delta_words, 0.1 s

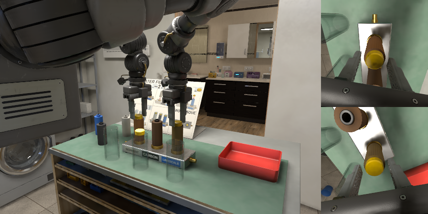R 60 233 756, 0 100 0, 71 0 71, 50. L -92 234 852, 0 100 0, 71 0 71, 50. Base. Camera 402, 0 23 97, 100 1 0

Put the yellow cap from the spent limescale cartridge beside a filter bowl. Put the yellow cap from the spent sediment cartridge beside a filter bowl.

R right 1 down 1 away 1 tipaway 0 close 26 L right 1 away 1 close 27 B500500500
